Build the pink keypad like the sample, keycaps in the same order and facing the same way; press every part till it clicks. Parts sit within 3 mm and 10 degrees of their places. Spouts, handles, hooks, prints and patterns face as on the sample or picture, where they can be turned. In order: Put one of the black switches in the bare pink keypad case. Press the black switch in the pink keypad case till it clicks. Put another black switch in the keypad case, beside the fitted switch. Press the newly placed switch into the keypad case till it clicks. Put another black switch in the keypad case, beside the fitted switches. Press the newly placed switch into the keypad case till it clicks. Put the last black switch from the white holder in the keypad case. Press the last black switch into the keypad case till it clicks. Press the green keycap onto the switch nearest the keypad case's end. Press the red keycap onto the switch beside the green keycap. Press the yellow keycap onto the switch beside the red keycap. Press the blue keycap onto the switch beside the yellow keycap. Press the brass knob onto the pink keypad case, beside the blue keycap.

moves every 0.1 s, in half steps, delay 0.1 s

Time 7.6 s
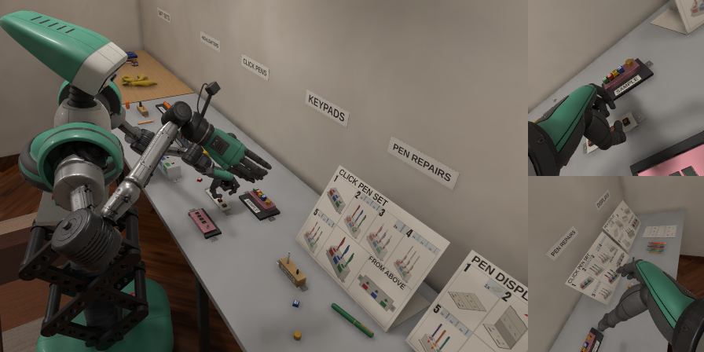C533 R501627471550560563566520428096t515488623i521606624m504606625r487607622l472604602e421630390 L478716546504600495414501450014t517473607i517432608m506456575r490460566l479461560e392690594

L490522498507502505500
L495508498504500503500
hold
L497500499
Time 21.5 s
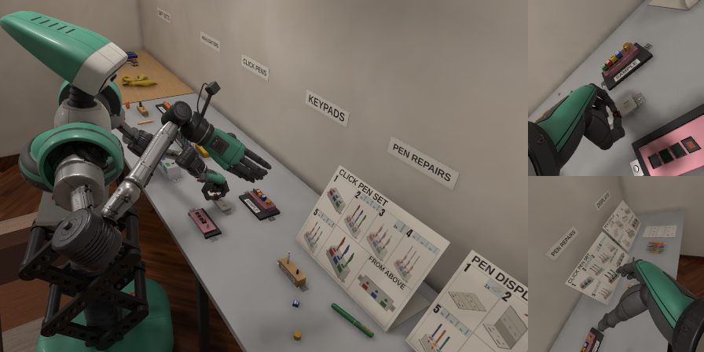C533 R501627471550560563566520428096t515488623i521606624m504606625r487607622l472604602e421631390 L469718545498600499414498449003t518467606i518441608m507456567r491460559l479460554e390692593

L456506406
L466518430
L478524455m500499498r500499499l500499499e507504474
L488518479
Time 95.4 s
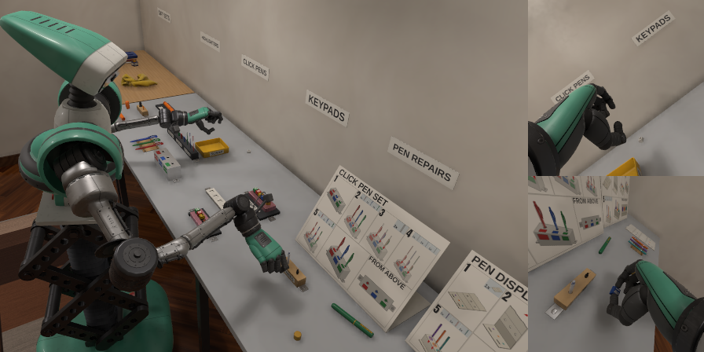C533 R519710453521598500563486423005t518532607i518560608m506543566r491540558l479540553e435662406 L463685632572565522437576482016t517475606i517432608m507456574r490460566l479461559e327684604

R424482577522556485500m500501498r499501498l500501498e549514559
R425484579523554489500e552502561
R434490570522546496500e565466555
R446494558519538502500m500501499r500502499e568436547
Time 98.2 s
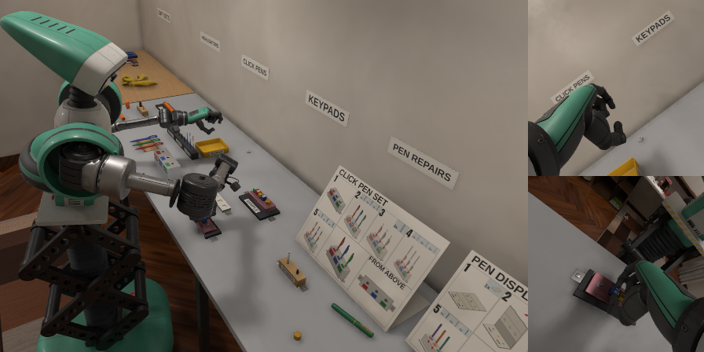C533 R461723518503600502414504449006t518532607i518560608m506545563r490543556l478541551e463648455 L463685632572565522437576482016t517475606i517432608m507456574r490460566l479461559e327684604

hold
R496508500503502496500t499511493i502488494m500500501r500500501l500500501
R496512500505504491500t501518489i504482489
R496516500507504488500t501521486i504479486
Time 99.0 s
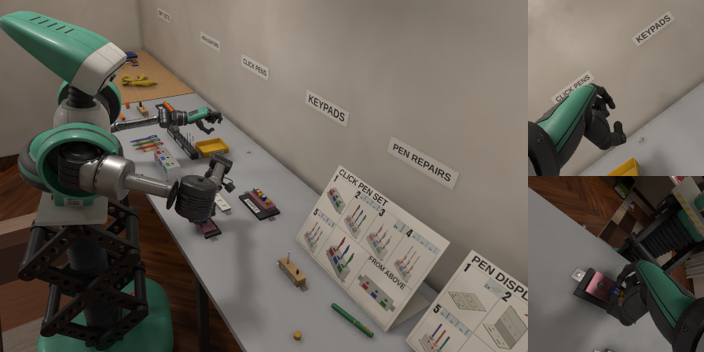C533 R461724519513599508414515452006t518532607i519560606m506545563r490543556l478541551e463648452 L463684632572565522437576482016t517475606i517432608m507456574r490460566l479461559e327684604

hold
hold
R500510500492500511500t501517491i502484493
R500498500486500522500t500506497i500494498
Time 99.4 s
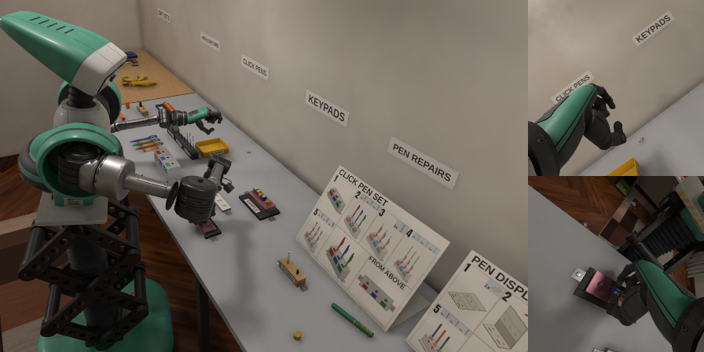C533 R461724519514599509414517452006t519531607i519560606m506545563r490543556l478541551e463647451 L463685632572565522437576482016t517475606i517432608m507456574r490460566l479461559e327684604

R500496500489500519500t500499500i500500499
R498492501t500498500i500501499
R497480499498500501500t500497500i500502499
R498470496499498498500t500497500i500502500
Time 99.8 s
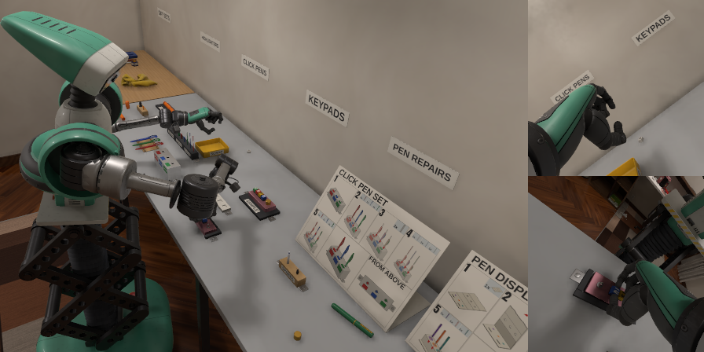C533 R461722519504600503413505451007t518530607i519560606m506545563r490543556l478541551e463648454 L464685632572565522437576482016t517475606i517432608m507456574r490460566l479461559e327684604

R507466483503492496500t499493501i499507501m500499504r500499504l501499503
R517466467505484493500t499494500i499508501m500499506
R531466440509474482500m500500506r500498507l501498506
R543468419513468467500t499499499i499504501m500500506l500499504
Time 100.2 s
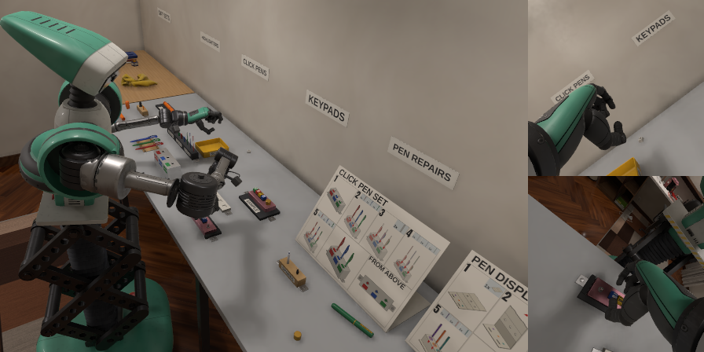C533 R464715514507600506417509445017t518523607i518568607m506544567r490542559l478540553e464645450 L463685632572565522437576482016t517475606i517432608m507456574r490460566l479461559e327684604

R548472407512464456500m500500505r500500503
R548476407507464450500m500499504r500500502l500500502
R549480409499468447500r500500502
R550482411490470447500m500500501l501500502e471474436
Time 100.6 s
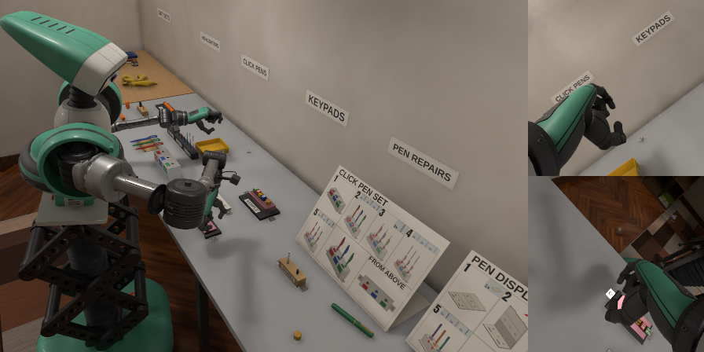C533 R475709496535592518441537428019t517523606i517570608m506544573r490541564l478539558e460637430 L463685632572565522437576482016t517475606i517432608m507456574r490460566l479461559e327684604

R550486411481472447500m500500501r500500502e474480452
R552488410473474449500e477488462
R554494407464478458500l500500501e483498475
R561496406457480467500e488500484
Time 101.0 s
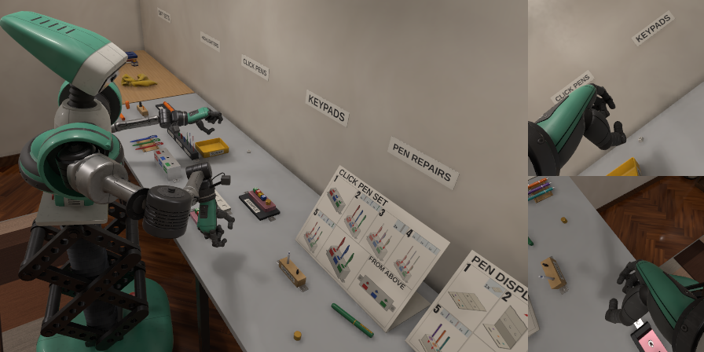C533 R488705478562577517472541413019t517523606i517570608m506543574r490541566l479539559e453632417 L463685632572565522437576482016t517475606i517432608m507456574r490460566l479461559e327684604

R563500405455480480500e490500489
R564502404452478492500e493492490
R566508403453478508500
R568512402454478520500
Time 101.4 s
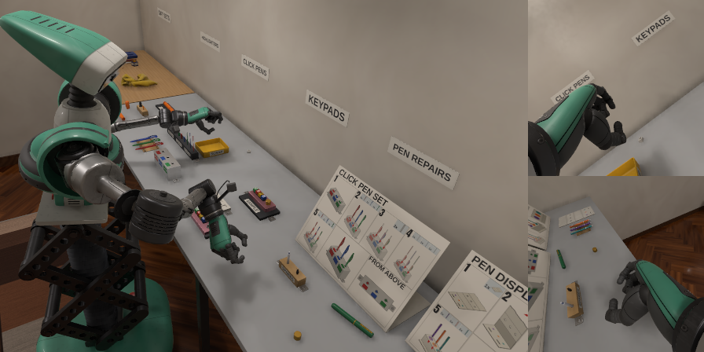C533 R501705458568573504490514401019t517523606i517570608m506543574r490541566l479539560e448631411 L463685632572565522437576482016t517475606i517432608m507456574r490460566l479461559e327684604

R568514402460476533500
R567520405467472543500e490502489
R568522407476470547500e491506491
R568526407483468551500e500512500
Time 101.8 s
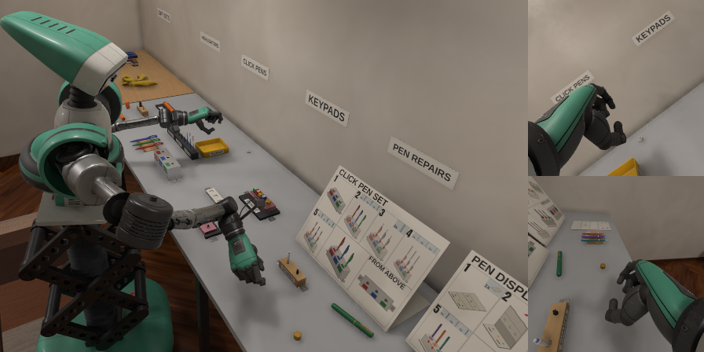C533 R514709439548588494509488401019t517523606i517570608m506543574r490541566l479539560e444630406 L463685632572565522437576482016t517475606i517432608m507456574r490460566l479461559e327684604

R566530408490466552500e508510507
R564538408496464551500e520508519
R562542414501464544500
R555544422502466537500
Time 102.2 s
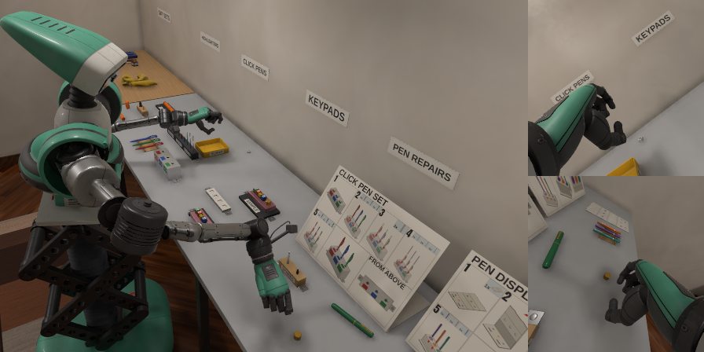C533 R527716420515599497537491407019t517523606i517570608m506543574r490541566l479539560e442632403 L463685632572565522437576482016t517475606i517432608m507456574r490460566l479461559e327684604

R539544443503472525500
R522538467502480513500
R509524487502490504500
R500510496
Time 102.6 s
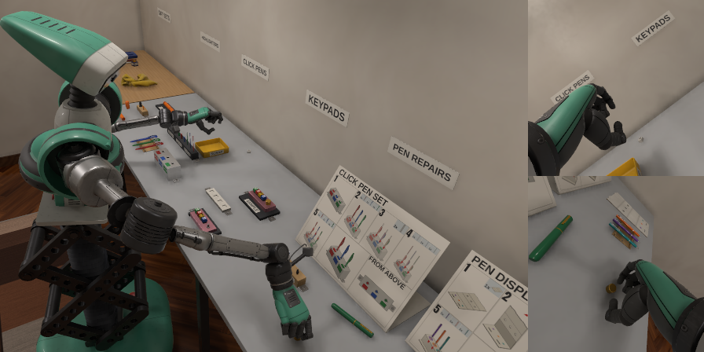C533 R533724410499600500553501415019t517523606i517570608m506543574r490541566l479539560e445634407 L464685632572565522437576482016t517475606i517432608m507456574r490460566l479461559e327684604

hold
hold
R499504494
R504508489
R504512489499500498500
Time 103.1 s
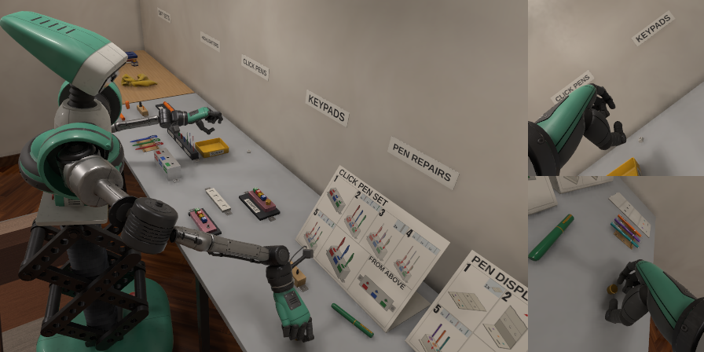C533 R534725410499600500554501416019t517523606i517570608m506543574r490541566l479539560e446635407 L463685632572565522437576482016t517475606i517432608m507456574r490460566l479461559e327684604

R501512493
R497508495
hold
hold
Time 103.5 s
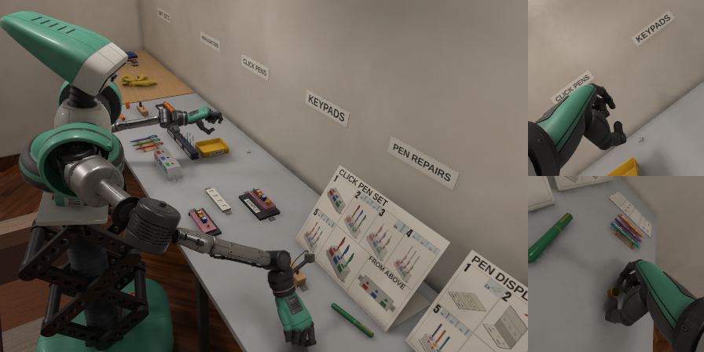C533 R535727408500600500554500416019t517523606i517570608m506543574r490541566l479539560e447636408 L463685632572565522437576482016t517475606i517432608m507456574r490460566l479461559e327684604

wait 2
R495508498t501505500i500495500
R495514498
Ri500495500
R497502499t500502500i501495500
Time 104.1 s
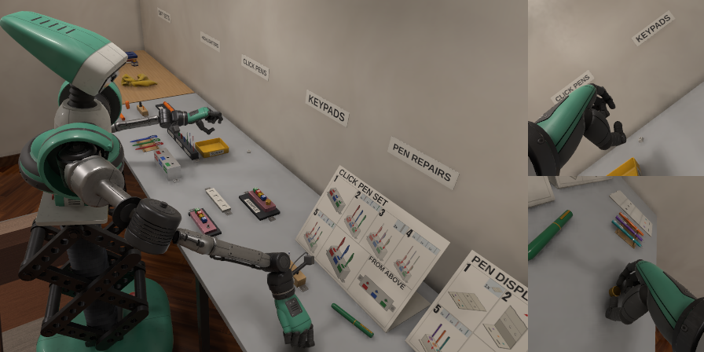C533 R535729408500600500554500416013t518527606i517566608m506543574r490541566l479539560e447636409 L463685632572565522437576482016t517475606i517432608m507456574r490460566l479461559e327684604

Ri501495500
Rt500502500i501495500
Rt500503500i500495500
Rt500501500i500499500
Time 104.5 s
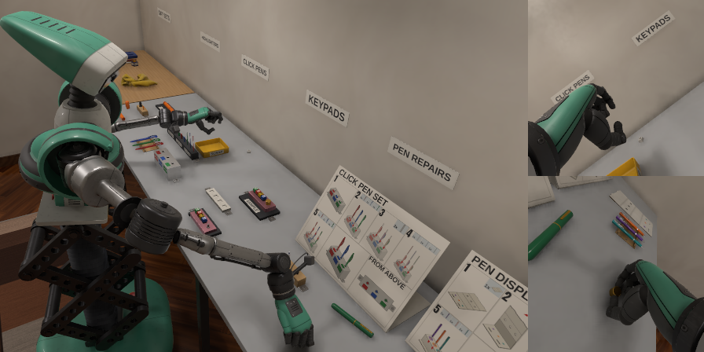C533 R535729408500600500554500416008t517529607i518561608m506543574r490541566l479539560e447636409 L463685632572565522437576482016t517475606i517432608m507456574r490460566l479461559e327684604

Rt500502498i500498498m500500499r500500499l500500499
Rt501504498i501496497m500500497r500500497l500500497
R496498500t500505498i501494497l501500497
R496484500t500504498m500500497r500500497
R493468504t500505498i501493497m500500497r500500497l501501498
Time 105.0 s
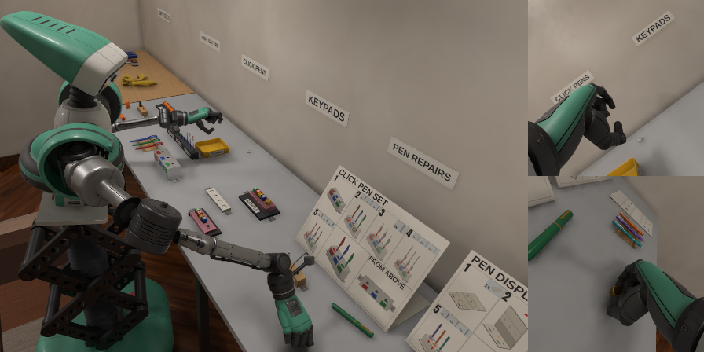C533 R535729408500600500554500416006t518531606i518561608m507544572r490541564l479539557e447636409 L463685632572565522437576482016t517475606i517432608m507456574r490460566l479461559e327684604

R481450520m500500497l501500498
R466440539500498500500m500500497r500500497l500500498
R453442563m500500497r500500497l500500498
R443452579500496500500
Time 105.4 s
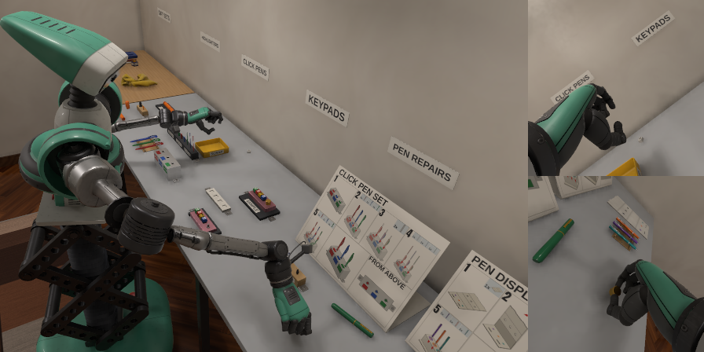C533 R532720412500600500554500416006t518531606i518561608m507544568r491541561l479540555e443633405 L464685632572565522437576482016t517475606i517432608m507456574r490460566l479461559e327684604

R437464589500494500500m500500497r499501497l500501498
R433472591501492502500e509484509
R432478593501490502500
R430482594501488502500m500501498r500501498l500501499
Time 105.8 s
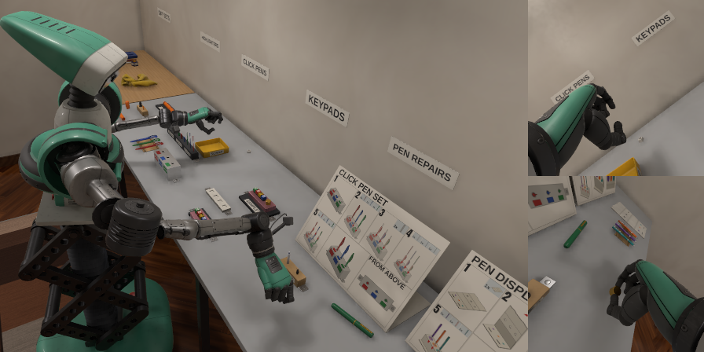C533 R521711430501600500557500418006t518531607i518561608m507544565r490541558l479541552e439630401 L463685632572565522437576482016t517475606i517432608m507456574r490460566l479461559e327684604

R430490594499486503500
R433490595499484503500
R431494596501480502500
R431496596501478502500
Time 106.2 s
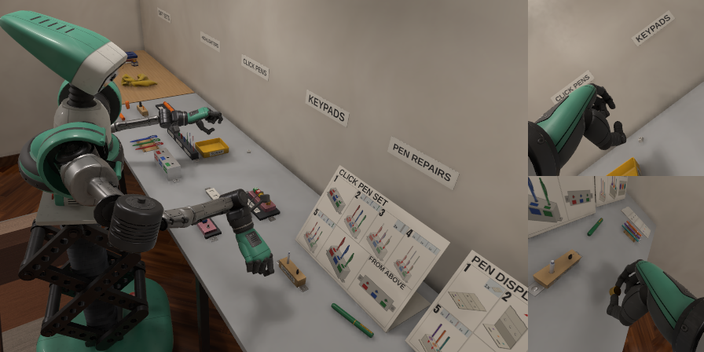C533 R508708449500600500565499424006t518531607i518561608m507545563r490542556l478542551e441629403 L463685632572565522437576482016t517475606i517432608m507456574r490460566l479461559e327684604

R430498594500476500500e543492546
R432498593500474500500e547490555
R432502593501472502500e548488557
R434506592501470502500e547496559
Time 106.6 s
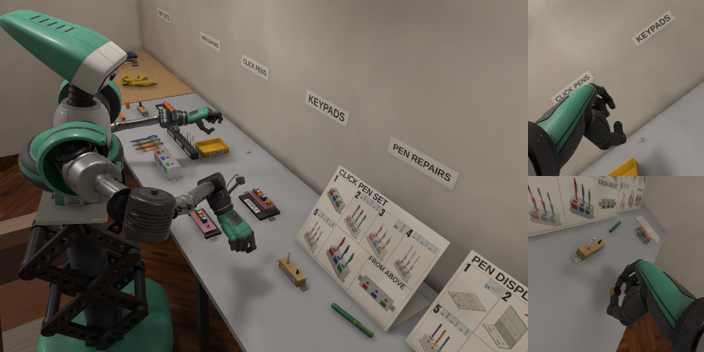C533 R494707469501600500577499436007t518531607i518561608m507545563r490542556l478542551e447627409 L463684632572565522437576482016t517475606i517432608m507456574r490460566l479461559e327683604

R435506594500466500500
R435508594500464500500
R434516592501462502500
R438520588501460502500
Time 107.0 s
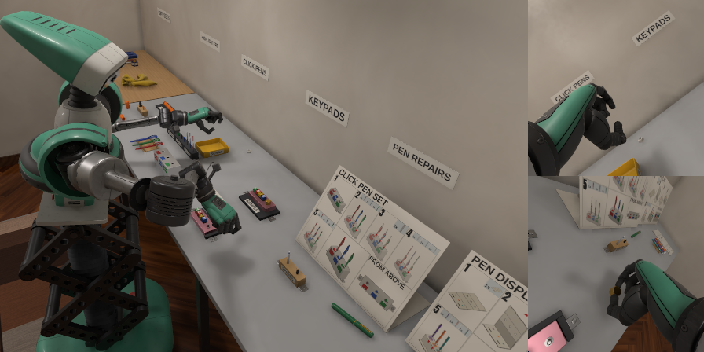C533 R481708489500600500590499456007t518531607i518561608m507545563r490542556l478542551e455627421 L464685632572565522437576482016t517475606i517432608m507456574r490460566l479461559e327684604

R443524579500462500500
R450530567500464500500
R465532546502472499500
R481530525503480501500
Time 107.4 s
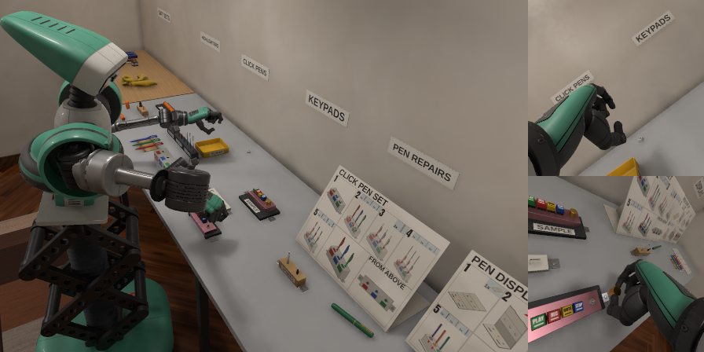C533 R470713506500600499598500481007t518531607i518561608m507545563r490542556l478542551e462629435 L463685632572565522437576482016t517475606i517432608m507456574r490460566l479461559e327684604

R491520509501490502500
R496508502500496500500
hold
hold
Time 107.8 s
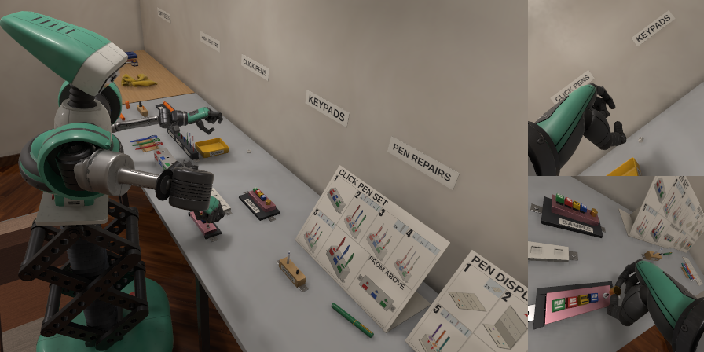C533 R467717510500600500600500491007t518531607i518561608m507545563r490542556l478542551e463631438 L463685632572565522437576482016t517475606i517432608m507456574r490460566l479461559e327684604

hold
hold
hold
R499502498
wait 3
R494504501
R491508504499500498500
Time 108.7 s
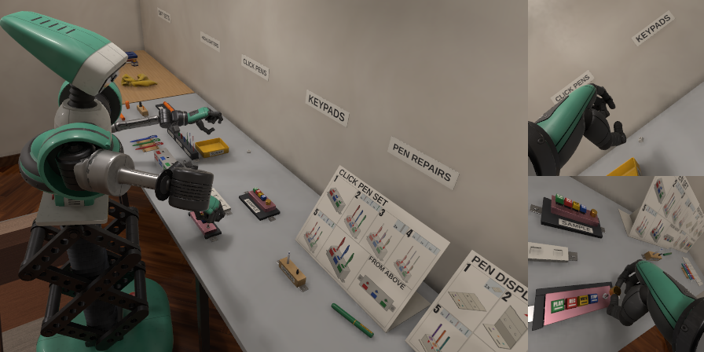C533 R467717510500600500600500491007t518531607i518561608m507545563r490542556l478542551e462631437 L463685632572565522437576482016t517475606i517432608m507456574r490460566l479461559e327684604

R489512505
R491512504498502496500
R494512501
R496512500
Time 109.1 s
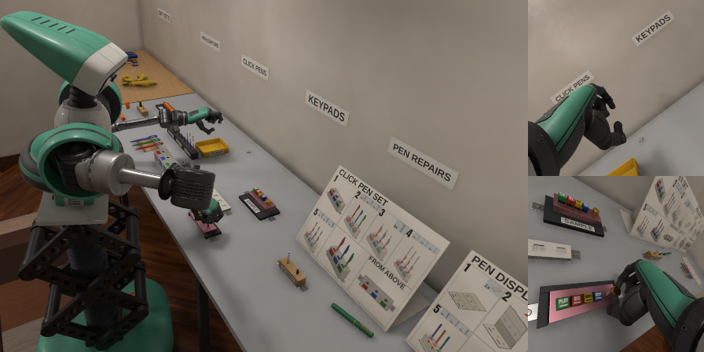C533 R466719511502600499599498490007t518531607i518561608m507545563r490542556l478542551e463633440 L463685632572565522437576482016t517475606i517432608m507456574r490460566l479461559e327684604

R497512499
R497514499
R497514499
R497514499
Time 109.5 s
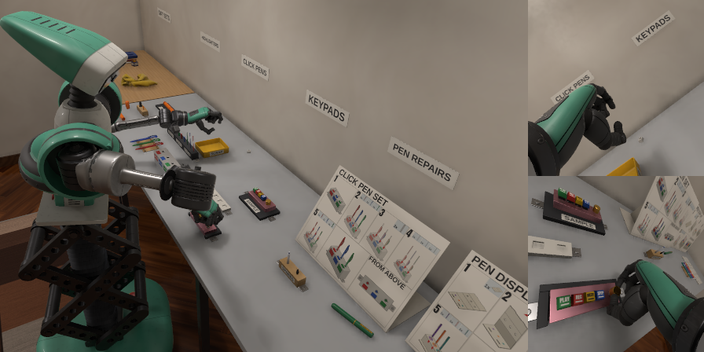C533 R466721511502600499599498490007t518531607i518561608m507545563r490542556l478542551e463634441 L463685632572565522437576482016t517475606i517432608m507456574r490460566l479461559e327684604

hold
R497504499
hold
hold
R497506499502500504500t500510494i503487493m500500501r500501501
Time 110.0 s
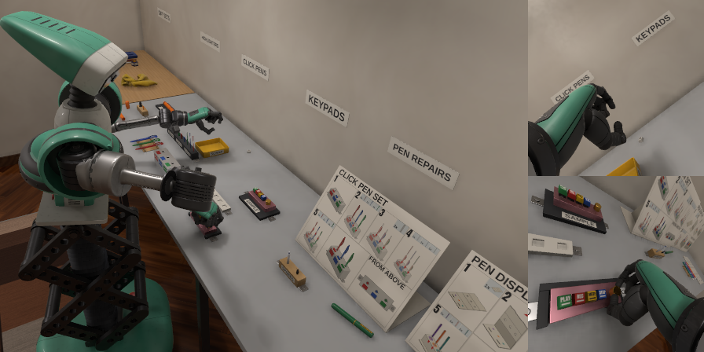C533 R466723511502600499599498490007t518531607i518561608m507545563r490542556l478542551e464635442 L463685632572565522437576482016t517475606i517432608m507456574r490460566l479461559e327684604

R497510499503500510500t501518490i504481488
R498512501502500513500t501521488i504478485
R498518501503498514500t502521488i504477485r500500499
R497520499502498513500m500500499
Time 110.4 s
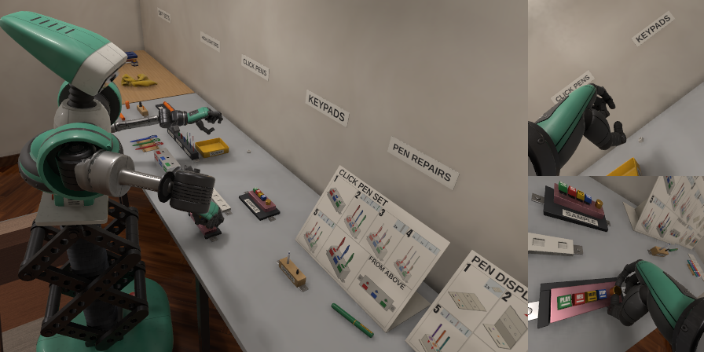C533 R466723511496600500599504490006t517532606i519561608m507545564r490543557l478542551e463635440 L463684632572565522437576482016t517475606i517432608m507456574r490460566l479461559e327684604

R497522499501500511500t503522487i504477486
R497524499
hold
hold
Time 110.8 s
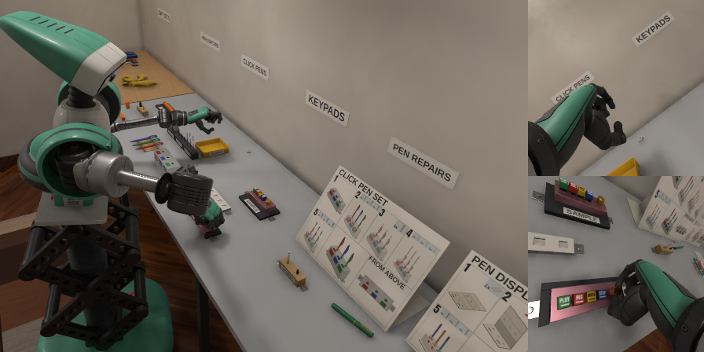C533 R466724511491600502599509491007t517531606i519561607m507545563r490543556l478542551e462634438 L463684632572565522437576482016t517475606i517432608m507456574r490460566l479461559e327684604

R496522500497500504500
hold
hold
R496508500497500490500t503517491i503482491
R493496499497500479500t501506498i501493498e506502530
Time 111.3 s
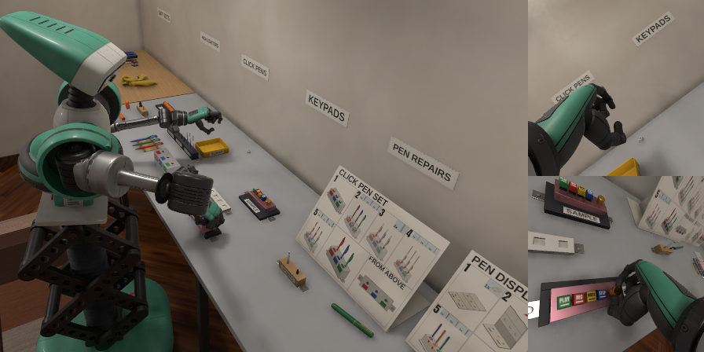C533 R466724511491600501599509490007t517531606i519561607m507545563r490543556l478542551e463634438 L463684632572565522437576482016t517475606i517432608m507456574r490460566l479461559e327684604

R494494501497500481500t500499500i500500499
R496490500t500498500i500501499
R497482499t500497500i500502499
R496472497t500497499i500502499
